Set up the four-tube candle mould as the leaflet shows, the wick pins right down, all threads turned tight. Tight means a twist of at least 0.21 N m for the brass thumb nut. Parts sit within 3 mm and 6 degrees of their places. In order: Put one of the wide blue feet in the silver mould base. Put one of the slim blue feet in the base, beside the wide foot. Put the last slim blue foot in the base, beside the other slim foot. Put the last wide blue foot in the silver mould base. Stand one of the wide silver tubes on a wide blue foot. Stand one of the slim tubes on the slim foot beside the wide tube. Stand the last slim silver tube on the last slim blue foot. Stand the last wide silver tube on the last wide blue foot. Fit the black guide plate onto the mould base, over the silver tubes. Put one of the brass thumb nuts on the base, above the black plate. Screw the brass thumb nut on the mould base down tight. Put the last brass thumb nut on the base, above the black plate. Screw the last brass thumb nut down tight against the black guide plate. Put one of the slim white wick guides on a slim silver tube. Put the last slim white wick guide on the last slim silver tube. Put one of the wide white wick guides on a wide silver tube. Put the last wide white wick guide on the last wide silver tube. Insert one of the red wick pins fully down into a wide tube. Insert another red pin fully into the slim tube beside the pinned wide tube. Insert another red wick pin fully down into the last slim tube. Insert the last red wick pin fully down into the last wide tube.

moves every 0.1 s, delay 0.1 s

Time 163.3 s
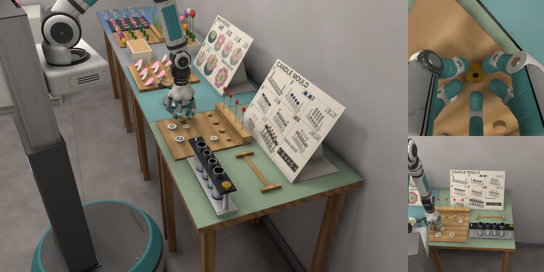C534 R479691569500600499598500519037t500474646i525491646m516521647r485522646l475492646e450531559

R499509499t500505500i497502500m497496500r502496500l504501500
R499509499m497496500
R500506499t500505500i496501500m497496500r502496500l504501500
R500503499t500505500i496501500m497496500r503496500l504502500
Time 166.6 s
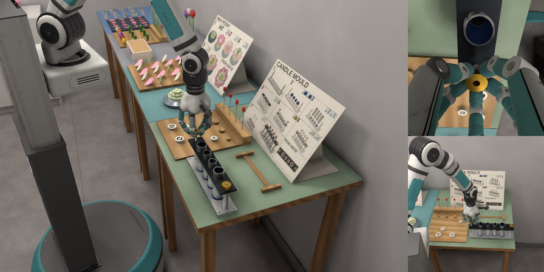C534 R494666503500600501414499551021t500482646i519494646m511515647r489515646l482495646e439520520

hold
hold
hold
R498499501
hold
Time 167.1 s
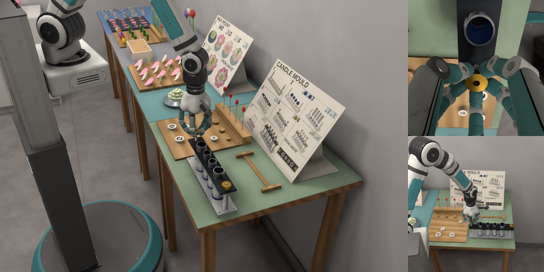C534 R494666503500600500414500551021t500482646i519494646m511515647r489515646l482494646e439520520

hold
hold
R500502500
R500505500
R499505501
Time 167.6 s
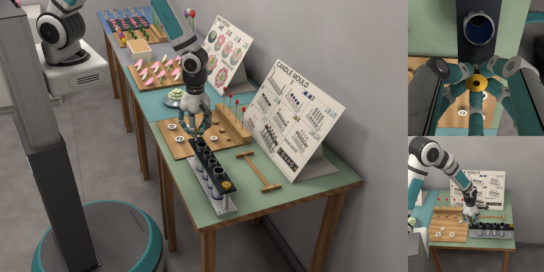C534 R494666503500600500414500551021t500482646i519494646m511515647r489515646l482494646e439520520

R499503501
R499503500
R499503500
hold
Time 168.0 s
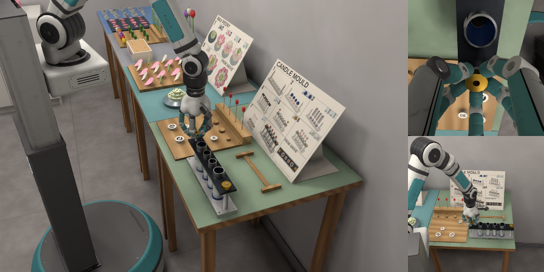C534 R494669503500600500414500551021t500482646i519494646m511515647r489515646l482494646e441521520

hold
hold
R499502500
R499505500
R499505500
